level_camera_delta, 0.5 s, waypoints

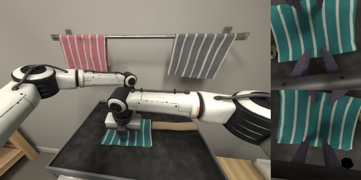R -42 409 274, 2 99 17, 100 0 -8, 37. L -31 412 397, 0 100 -1, -100 0 8, 37. Base. Head 15 28. Camera 1399, 0 47 88, 100 0 0

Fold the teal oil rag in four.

R499516500500504500497 L502516500500504500500 B500500500
